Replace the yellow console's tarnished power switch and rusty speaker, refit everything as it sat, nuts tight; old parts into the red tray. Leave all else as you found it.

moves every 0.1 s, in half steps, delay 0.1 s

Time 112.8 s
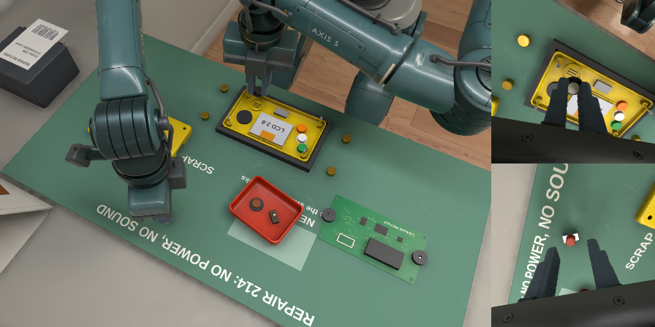C561 R470640305501600500490500599034e462573379 L506636360499600500598501479014e570592322

L500526500
L500532500
L497530500
L499524498
L500518500
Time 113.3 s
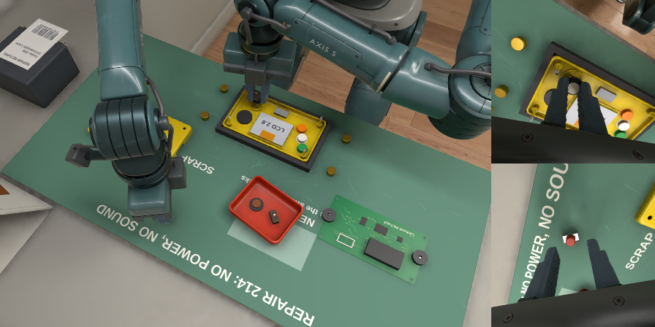C561 R470640305501600500490500599034e462573379 L506643360499600500598501479014e571596323

L500514500
L500510500
L500506500
hold
hold
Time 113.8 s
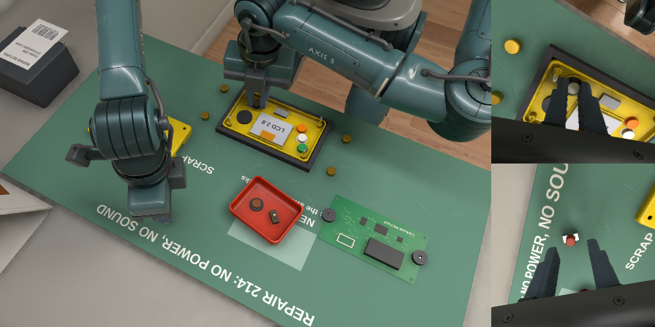C561 R470640305501600500490500599034e462573379 L506645360499600500598501479014e571597323

R499516498500502500500 L500502500500498500510
R497532497 L500502500500498500506
R497534497500502500500
R499528498
R502524499
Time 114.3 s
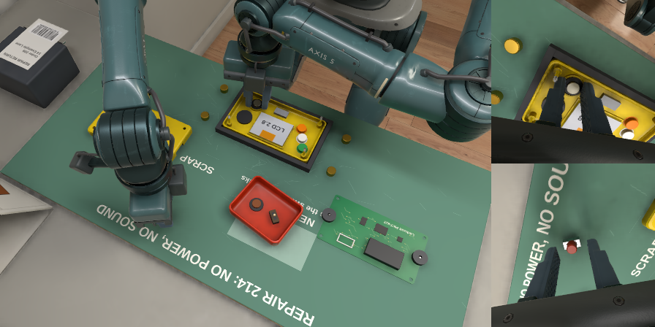C561 R470645304502600500491500600034e462577378 L506645360499600500598501480020e571597323

R500518497
R499510498
hold
hold
R500500500500500500466
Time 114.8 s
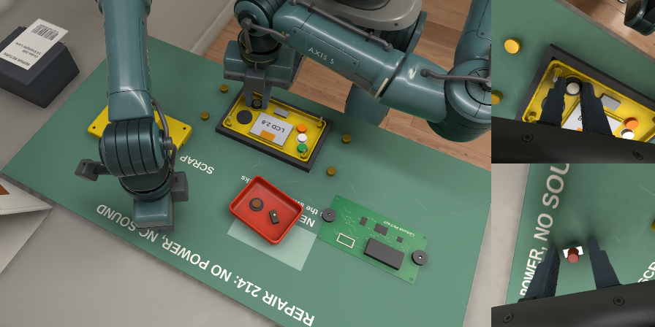C561 R470649304501600500491500600034e463578378 L506645360499600500598501480020e571597323

hold
hold
hold
hold
hold
L500484500
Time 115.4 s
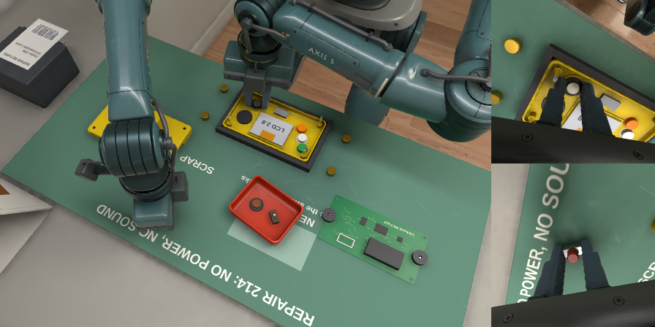C561 R470649304501600500491500600021e463578378 L506645360499600500598501480020e571597323

L502466499500500500521
L505456490500496500500
L514458477500488500500
L530474452500476500500
L544492429500464500500
